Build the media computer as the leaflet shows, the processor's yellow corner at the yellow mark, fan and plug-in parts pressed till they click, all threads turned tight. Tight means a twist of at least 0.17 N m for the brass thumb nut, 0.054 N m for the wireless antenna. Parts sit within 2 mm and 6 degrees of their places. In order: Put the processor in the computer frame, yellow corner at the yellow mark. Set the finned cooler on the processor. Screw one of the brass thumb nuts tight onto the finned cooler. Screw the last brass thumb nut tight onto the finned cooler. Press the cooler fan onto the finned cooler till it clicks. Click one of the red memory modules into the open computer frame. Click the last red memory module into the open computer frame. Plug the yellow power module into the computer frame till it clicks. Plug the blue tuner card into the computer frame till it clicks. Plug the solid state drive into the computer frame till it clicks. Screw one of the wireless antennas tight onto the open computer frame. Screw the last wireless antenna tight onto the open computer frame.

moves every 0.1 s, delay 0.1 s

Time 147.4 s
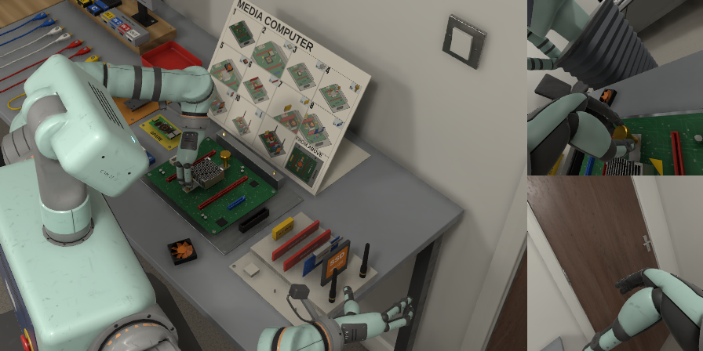C546 R548763437535535587594489467080t513490603i518589604m503590605e477799362 L462811550500600500510500599020t516478605i518445605m503446605e401746553

L499499498500496500500t498506500i499492500m500492500
L499499498500480500500t498504500i500494500
L500498499501463500500t498502500i500497500m501497500
L499498500501455500500
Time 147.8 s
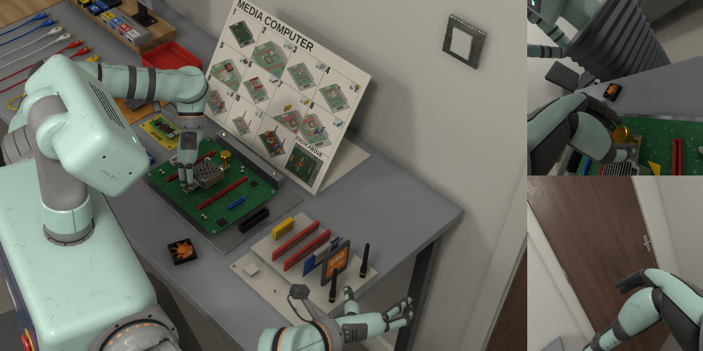C546 R549763437535535587594489467080t513490603i518589604m503590605e477799362 L462811550500600500497500600032t515483605i518438605m503439605e398746553

L499498500500453499500t499500500
L499498499500453499500t499500500
L500498499500453499500
L500498500501454499500
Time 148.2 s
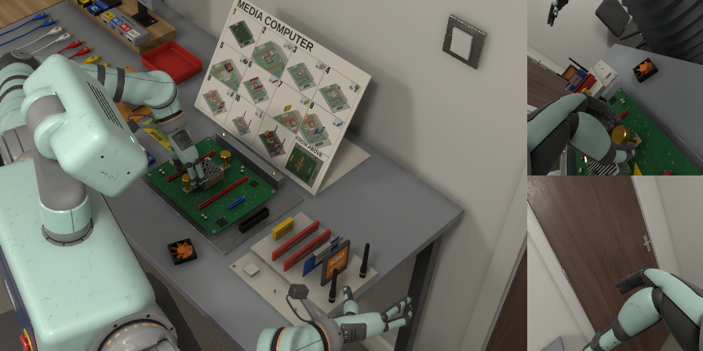C546 R548762437535534587594489467080t513490603i518589604m503590605e477799362 L461811550499600500434499575033t513484605i518438605m504438605e384740550

L500498499501458500500t500497500i500503500m500503500
L500498498500474499500t500495500i500505500m500505500
L500498498499491498500t500495500i500505500m500505500
L500498499500498499500t500495500i500505500m500505500
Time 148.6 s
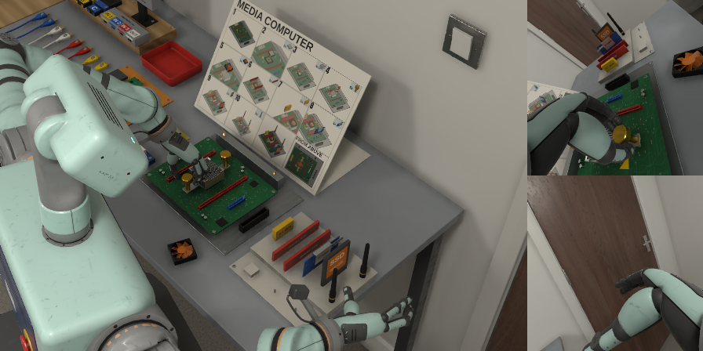C546 R548763437535534587594489467080t513490603i518589604m503590605e477799362 L461811550500600500403499526026t513480605i518441605m504442605e379729549

L500498499500499500500t500495500i500505500m500505500
L500498499500499500500t500496500i500505500m500505500
L500498499500499500500t500501500i500501500m500505500
L499498498500499500500m500503500
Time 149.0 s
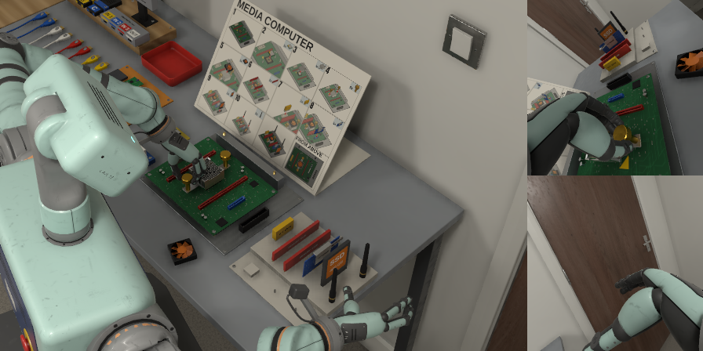C546 R548763437535535587594489467080t513490603i518589604m503590605e477799362 L462811551500600500403500524019t513477605i518445606m504447606e378729549

Lt500488497i499508498m500503499
L499499499500499500500t501480494i499513496m500505497
L499499499501501500500t502479493i499514495m500506496
L499499499501515500500m500506497
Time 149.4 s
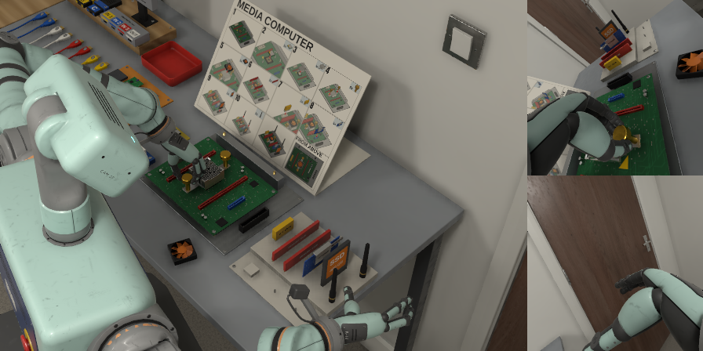C546 R548763437535534587594489467080t513490603i518589604m503590605e477799362 L461811550500600500403500523016t513476604i517446606m503448605e378728549

L500499499500531500500
L500498499499538500500t501479492i500516494m501507497
L500498499500539500500t500478492i500517494
L500498498500538500500t498477491i500518493m501507497
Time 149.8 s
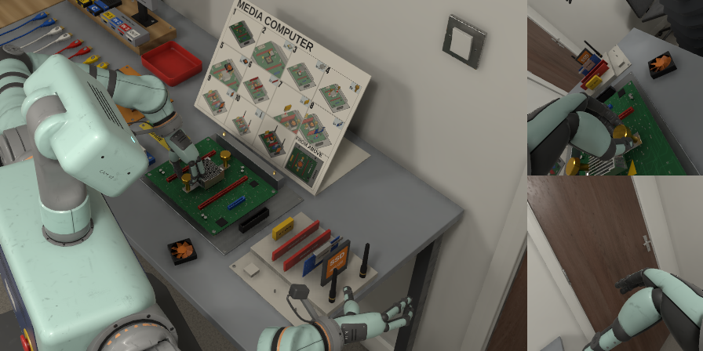C546 R548763437535535587594489467080t513490603i518589604m503590605e477799362 L461811551500600500423500563015t516475604i518446605m503449605e380736550

L500498498500538500500t498475490i499519493
L500498498501539501500t497475490
L500499498501539501500
L500499498500539501500
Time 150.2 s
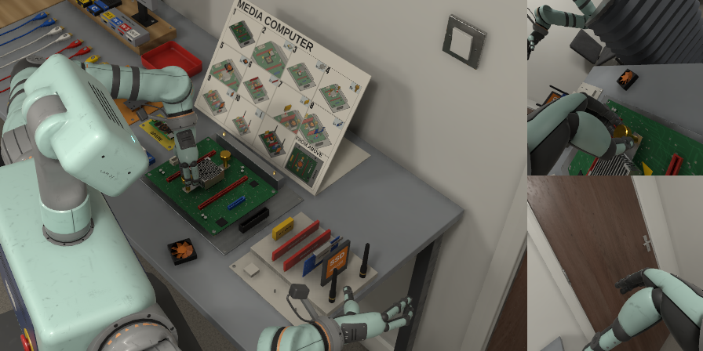C546 R548763437535535587594489467080t513490603i518589604m503590605e477799362 L462811551500600500470500595014t517475604i517446605m504450604e391744552

L500498498500536500500
L500498498501522500500t495474489
L499499498501508501500
hold
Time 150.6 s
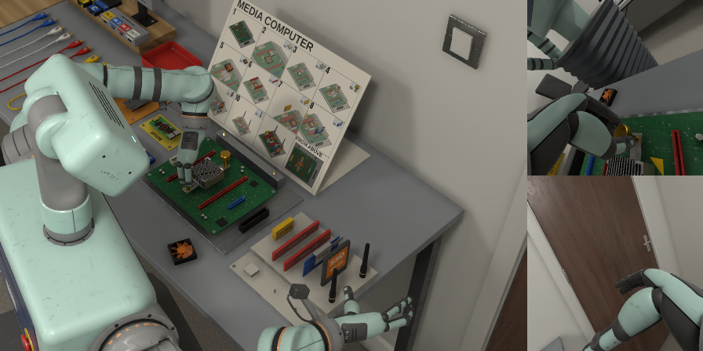C546 R548763437535535587594489467080t513490603i518589604m503590605e477799362 L462811550500600500511500599014t518475604i517446606m504450604e401747553

Lt493475489i500519492m500505498
Lt495481493i500515495m500504499
Lt498493499i500505499m500501500
L498498498500499500500t500501500i499499500m500499500
Lt500501500i499499500m501498500
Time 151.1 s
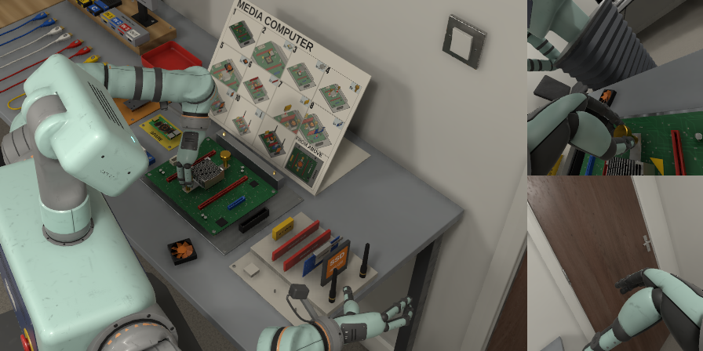C546 R548762437535534587594489467080t513490603i518589604m503590605e477799362 L462811550500600500512500599015t518476604i518446606m503450605e402747553

L499499499t500501500i499498500m501498500
L499499499501499500500t500501500i500497500m500498500
Lt499505500i500494500m500493500
Lt496508500i500494500m500489500
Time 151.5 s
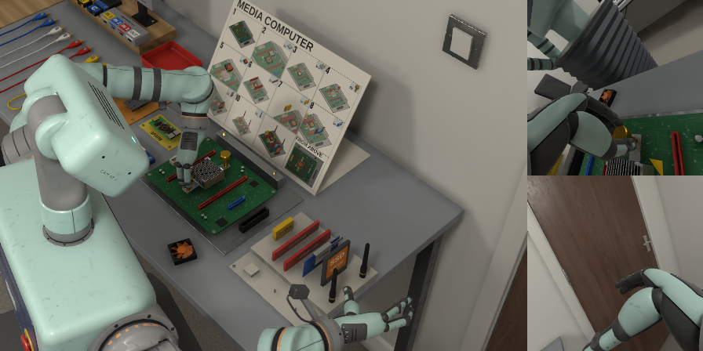C546 R548763437535535587594489467080t513490603i518589604m503590605e477799362 L461811550500600500511500599021t518478605i517443606m504447605e401747553

L500498499500496500500t496505500i501496500m500492500
L500498499500480500500
L500498499500464500500t498500499
L499498499500456500500t498500500e470487496
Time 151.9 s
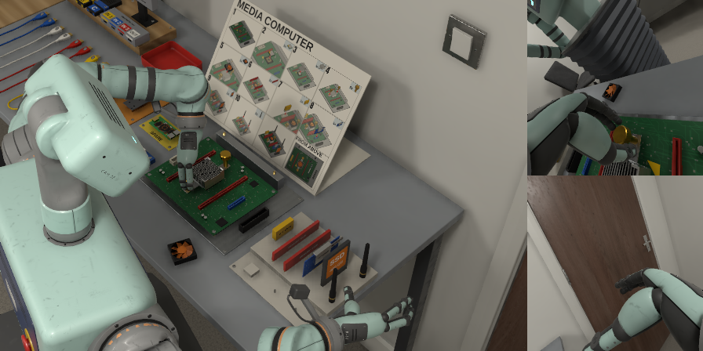C546 R549763437535535587594489467080t513490603i518589604m503590605e477799362 L462811550500600500490500599033t514484605i518438606m504438605e398746553

L499498499500455499500
L500498500500455499500t499500500
L500498499500459499500t500497500i500504500m500502500
L500498499500474499500t500494500i500507500m500504501
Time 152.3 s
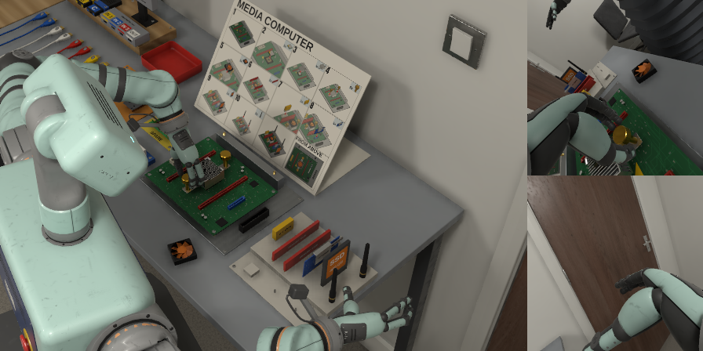C546 R548762437535534587594489467080t513490603i518589604m503590605e477799362 L461811550499600500436500577034t513484605i518438606m504438605e385740551

Lm500504500
L500499499500498500500t500495500i500507500m500505500
L500499499500499500500t500495500i500507500m500506500
L499498499500499500500t499500500i500503500
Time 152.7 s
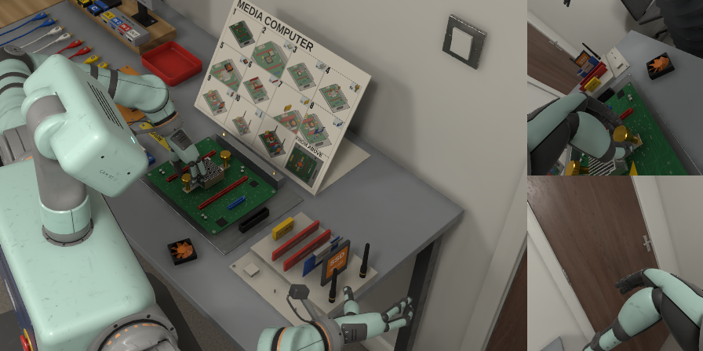C546 R548763437535535587594489467080t513490603i518589604m503590605e477799362 L462811550500600500420500560022t513479605i518445606m504442605e381737550

L499498499501499500500t500501500i500501499m500505500
L499499499501499500500m500506500
L499499499500499500500m500506500
L499498499500499500500t500492498i499507498m500502498
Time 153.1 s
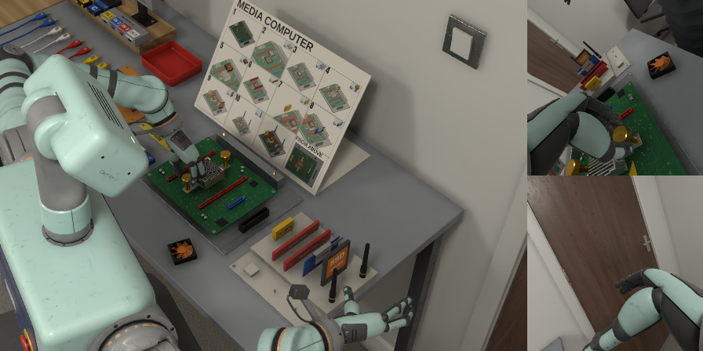C546 R548763437535534587594489467080t513490603i518589604m503590605e477799362 L462811550500600500419500558020t513479605i518446606m504448606e381736550

L499498499500501500500t501482495i499513496m500504497
L499498499500514500500t503474490i499519493m500508495
L499498499500528500500t503476491i499518493
L500498499500535500500t501482494i499515495m501506497
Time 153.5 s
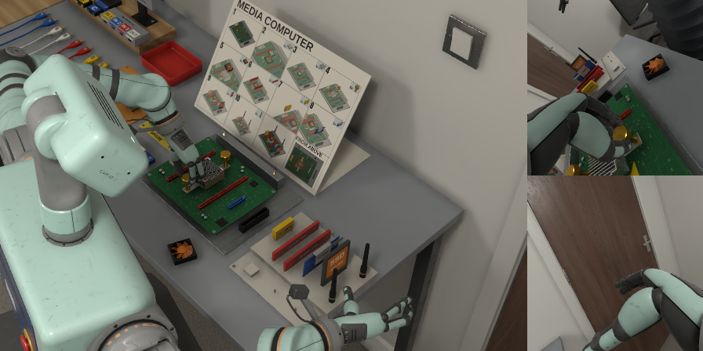C546 R548762437535534587594489467080t513490603i518589604m503590605e477799362 L461811550500600500428500569015t514476604i519447605m503449605e382738550

L500498499500536500500t500482494i498516494
L500498498501535500500t498479493i498518494m501506498
L500499498501535501500t496477491i498519492m500507497
L500499499500536501500t494476490i499520491
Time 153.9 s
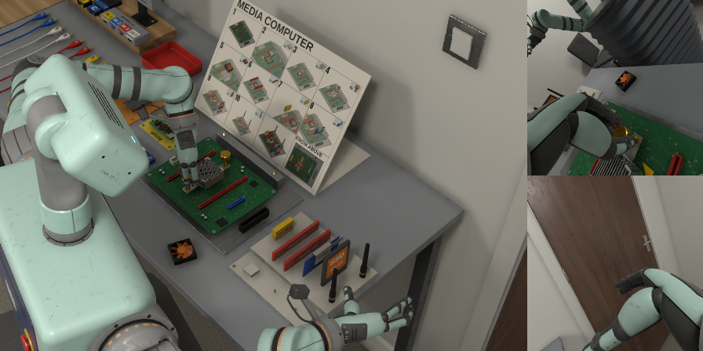C546 R548763437535534587594489467080t513490603i518589604m503590605e477799362 L462811550500600500473500596014t519475604i518448606m503450604e391744552

L501498499500533500500
L502498499500521500500t492477491i496517493m501507497
Lt491479491i493510496m502509496
L502498498501501500500
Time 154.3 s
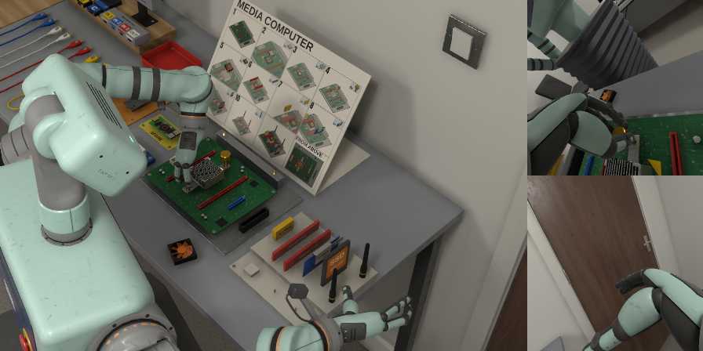C546 R548762438535535587594488467080t513490603i518589604m503590605e477799362 L461811550500600499511501599008t520472603i523453604m502449605e401747553

Lt497479491i498515494m502509496
hold
Lt498484494i498509496m500507497
Lt499494498i499503499m500503499
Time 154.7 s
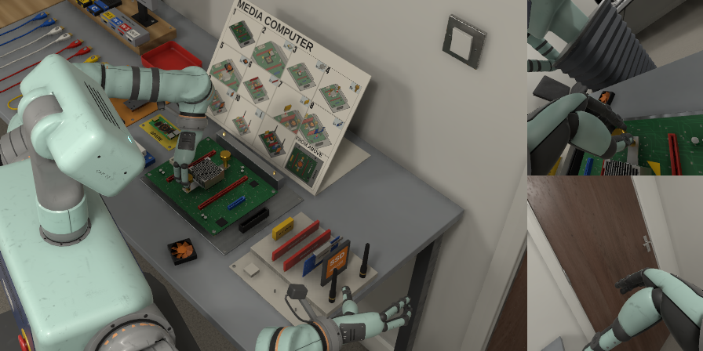C546 R548762437535534587594488467080t513490603i518589604m503590605e477799362 L460811550500600500512500599009t519472603i520453604m504447605e401747553

L504498499t499501500i499499500m499500500
Lt499501500i500499500m500499500
L504499499500498500500t498502500i499499500m500498500
Lt498502500i499499499m500497500
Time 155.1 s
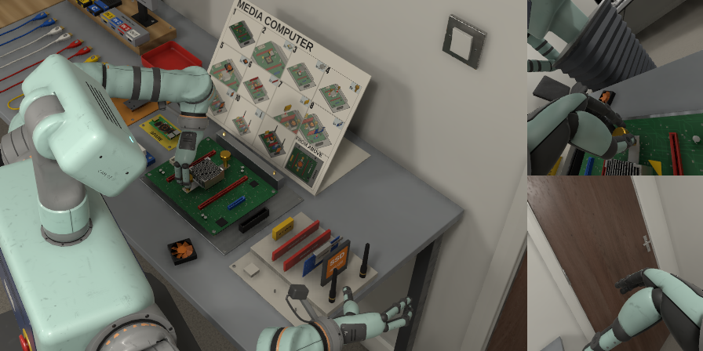C546 R548762437535534587594489467080t513490603i518589604m503590605e477799362 L461811550500600500512500599014t521474604i520449605m503446605e401747553

Lt497505500i499495499m500495500
Lt494509500i499491499m500493500
L500498498501495500500t492510501i499490500
L499498498501479500500t495505501i499494501
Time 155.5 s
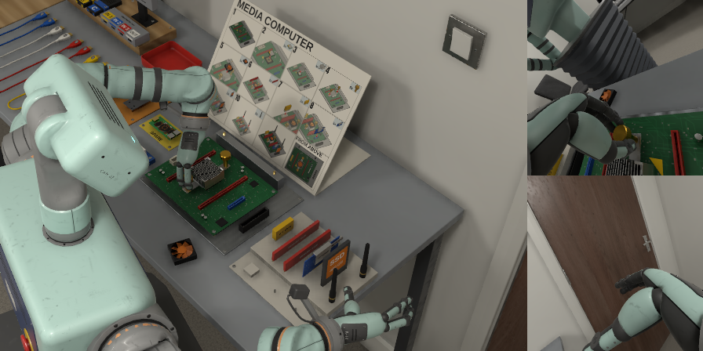C546 R548763437535535587594489467080t513490603i518589604m503590605e477799362 L462811550500600500511500599025t518479604i519443605m503441605e402747553

L499498499500463500500
L499498499500456499500t500499500i500501500
L499498499500455499500
L499498499500455500500i500501500e470481494
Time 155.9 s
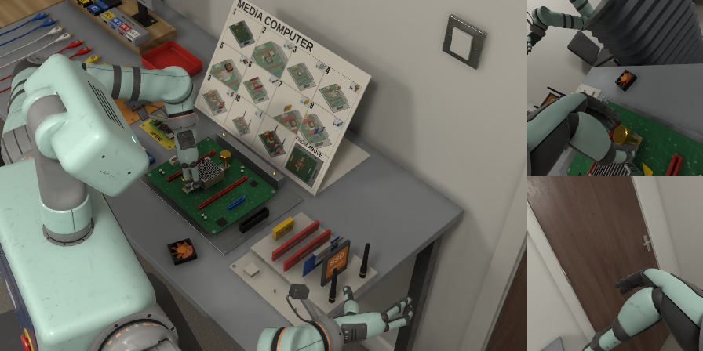C546 R548762437535534587594489467080t513490603i518589604m503590605e477799362 L462811550500600501465499594034t513485605i518437606m503438605e391744552

L500498499500459500500t500496500i500503500m500503500
L500498499500474499500t500495500i500505500m500506500
L500499499500490499500t500495500i500505500
L500499499t500495500i500505500m500506500
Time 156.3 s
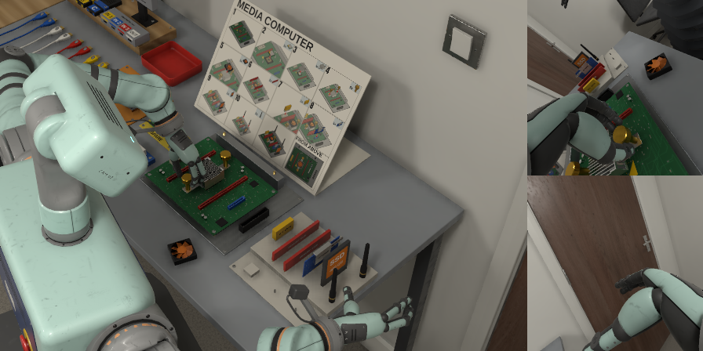C546 R548763437535534587594489467080t513490603i518589604m503590605e477799362 L461811550499600500420499560026t513480605i518441605m503442606e381737550

L500498499500499500500t500495500i500505500m500506500
Lt500495500i500505500m500506500
L499498499500499500500t500501500i500501500m500506500
Lt500495499i500504499m501502499
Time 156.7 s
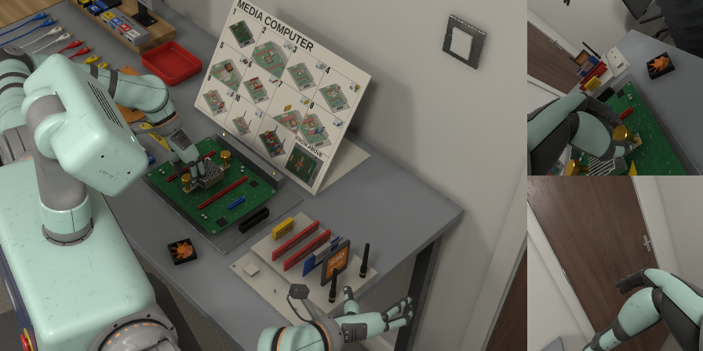C546 R548763437535535587594489467080t513490603i518589604m503590605e477799362 L462811550500600500419500559018t513477605i518445606m503448606e381737550

L500498499500499500500t501484495i499510496m501505497
L499498499500498500500t502475491i499516494m501508496
L499498498501501499500t502479493i499513496m500507497
L500498498501515499500t502481493
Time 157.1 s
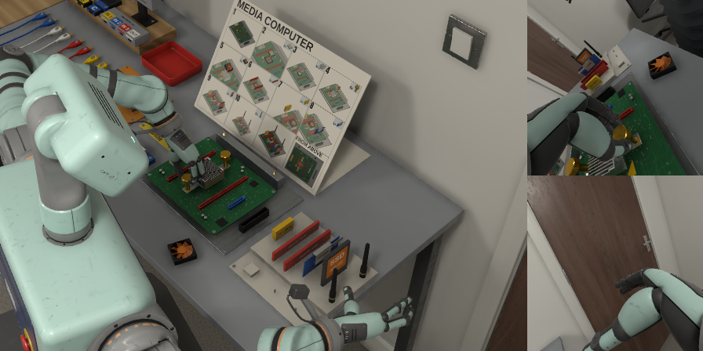C546 R548763437535535587594489467080t513490603i518589604m503590605e477799362 L461811551500600500418500557015t513476604i518447605m504448605e381737550

L500498499500528500500t502479493
L500498499500534501500t501479492i499514495m501507497
L500498498500536501500t499478492i499516494
L500498497500536500500t498476490i499518493m501507496
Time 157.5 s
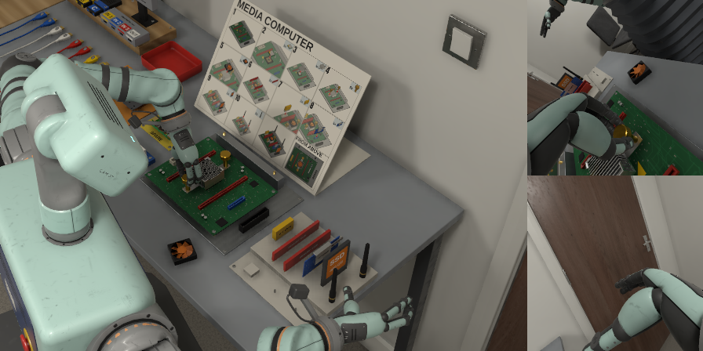C546 R548763437535535587594489467080t513490603i518589604m503590605e477799362 L462811551500600500449500586014t517475604i517446606m503450605e386742551

L500498497500535500500t496475490i500519493
L499498498500535500500t494475490
L500498498500533500500t492475490i499517493
L501498498501521501500
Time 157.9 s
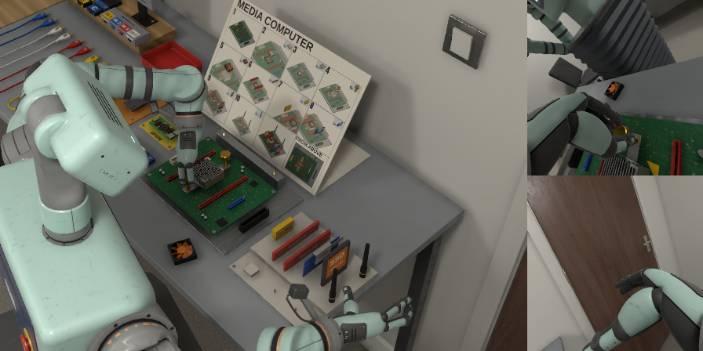C546 R548762437535535587594489467080t513490603i518589604m503590605e476799362 L461811550501600500499500600012t521473604i520448605m503450604e397746552

L501498499501508501500t490476489m501507497
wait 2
L501498499t495483494i500513495m501506498
L500498498500499500500t496494499i500505499m500502500
Lt500501500i500499500m500499500
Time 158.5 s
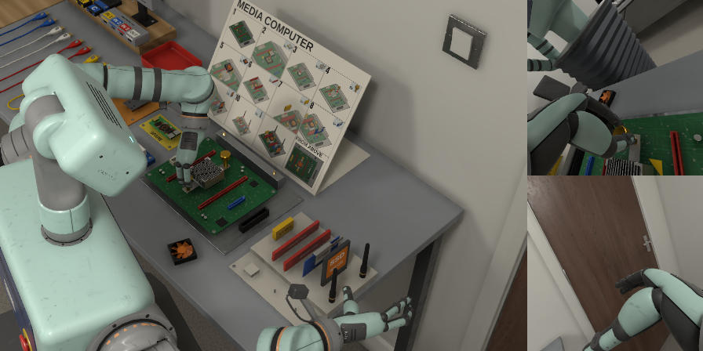C546 R548762437535534587594489467080t513490603i518589604m503590605e477799362 L461811550500600500512500599012t521473604i517447605m503449605e402747553

L500499499t499501500
L500499499501499500500t499501500i500498500m500498500
Lt499502500i500498500m500497500
L500498499500499500500t497505500i500494500m500493500
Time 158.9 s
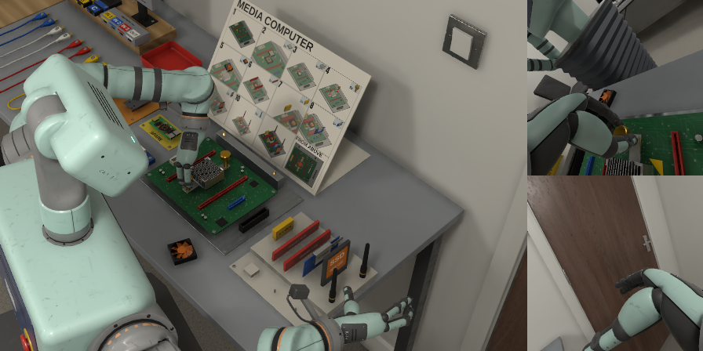C546 R548763437535534587594489467080t513490603i518589604m503590605e477799362 L461811550500600500512500599016t522475604i517445605m503448605e401747553

L500498499500495500500t493509500i500492500m500491500
L499499499500479500500t492507500i500495500
L499499499500462500500i501498500
L499498499500455499500t497501500
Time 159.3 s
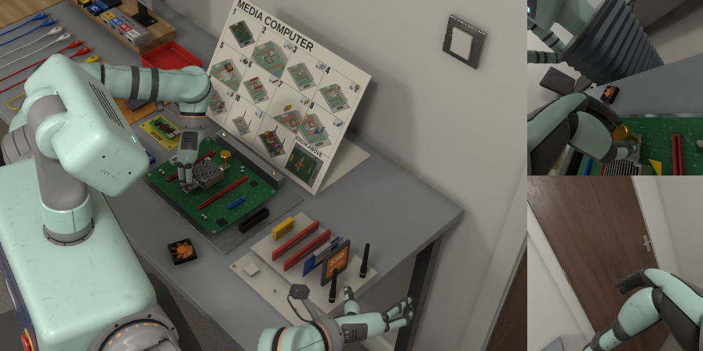C546 R549763437535535587594489467080t513490603i518589604m503590605e477799362 L462811550499600500497500600031t516483604i517438605m503439605e398747553

L499497499500457499500t498496500i501503500m501502500e470485495
L500498499500473499500t499494500i500505500m501504500
L501498499500490500500i500505500m500504500
Lt500496500i500505500m500504500
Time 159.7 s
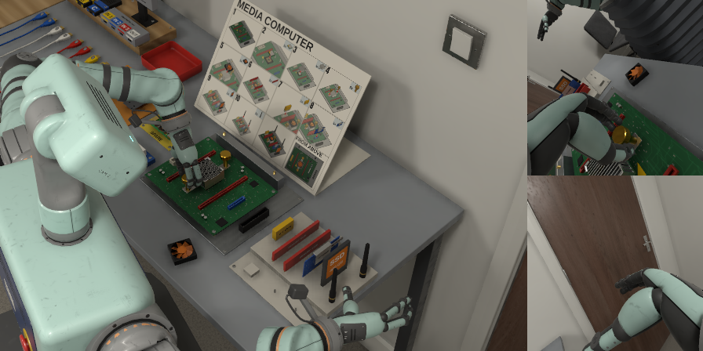C546 R548762437535534587594488467080t513490603i518589604m503590605e476799362 L461811550500600500444500583028t513481604i518441605m504440605e386741551

L500499499500499500500t500496500i500505500m500504500
Li500505500m500504500
L499498498500499499500t500501500i500501500m500504500
Lm500504500
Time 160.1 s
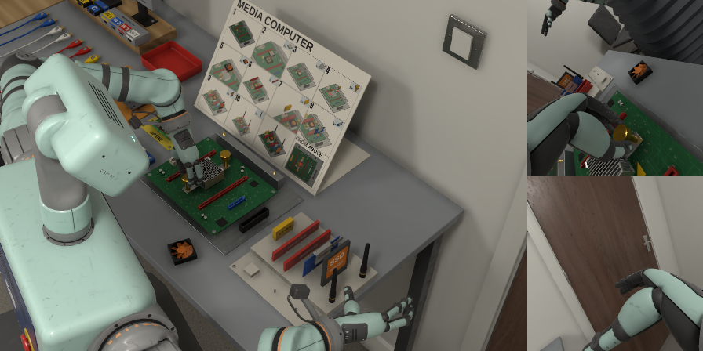C546 R548763437535535587594489467080t513490603i518589604m503590605e477799362 L462811551500600500441500581020t513477605i518445606m503445605e386741551

L499498499501499500500m500504500
L500498499t500495499i500505499m500501500
L500499499500501500500t501485496i499511497m500503498
L499499499500513500500t502480494i499514495m500505497
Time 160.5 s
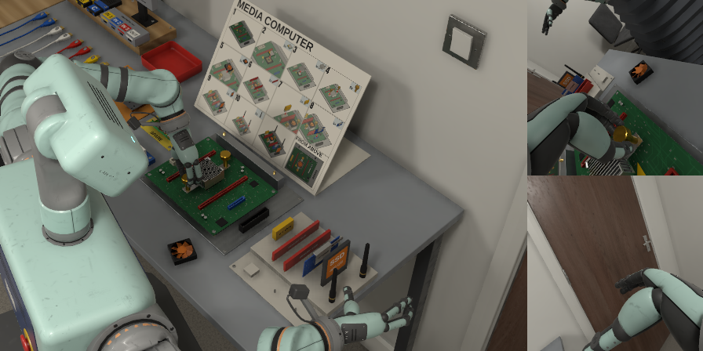C546 R548763437535534587594489467080t513490603i518589604m503590605e477799362 L461811550500600500440500580020t513479604i518445606m503448605e386741551

L500498499500526500500
L500498499500532500500i499514495m501505498
L500498498500534500500t500480493i499515494m501505498
L500499498500534501500t498477491i500518493m501506498
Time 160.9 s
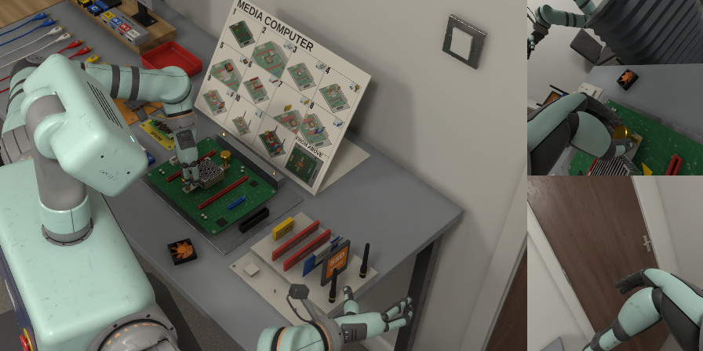C546 R548763437535535587594489467080t513490603i518589604m503590605e477799362 L462811550500600500469500595015t516476604i517446605m503449604e392744552

L500499498500531501500t497475490i500519493
L500498499501520500500t495476490
Lt493476490i498517493m500506497
Lt492477491m500507497
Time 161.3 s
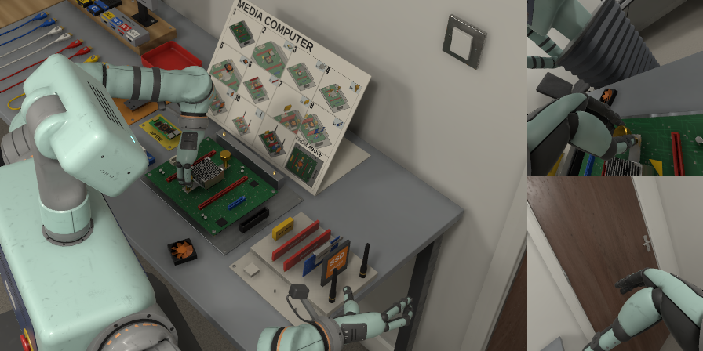C546 R548763437535534587594489467080t513490603i518589604m503590605e476799362 L461811550500600500511500599013t520474604i519448605m504449604e401747553

hold
Lt495483494i500514495m501505498
Lt497494498i500505498m501502499
L500499499500499500500t500501500i500499500m500499500
Lt499501500m500498500
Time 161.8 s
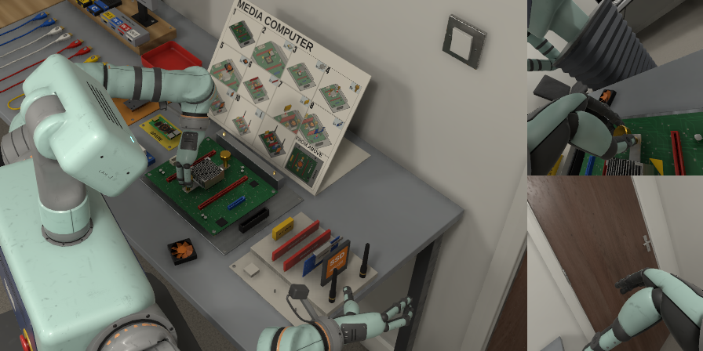C546 R548763437535534587594489467080t513490603i518589604m503590605e477799362 L461811550500600500512500599013t520474604i518447605m503449604e401747553

Lt499502500i500498500m500498500
Lt499502500i500498500m500498500
L500498498500499500500t498505500i500494500m500493500
Lt495507501i500493500m500491501
L499498499500496500500t494506501
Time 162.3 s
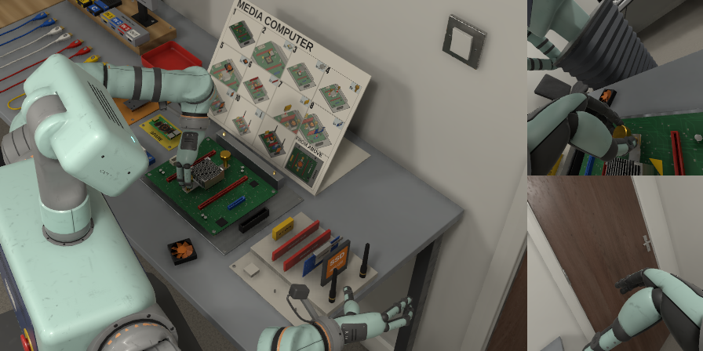C546 R548763437535535587594489467080t513490603i518589604m503590605e477799362 L461811550500600500511500599019t520477604i518444605m503446604e401747553

L499498499500479500500
L500498499501462500500t497501500
L499498499501455500500
L499498499500457499500t498495500i500503500m500503500
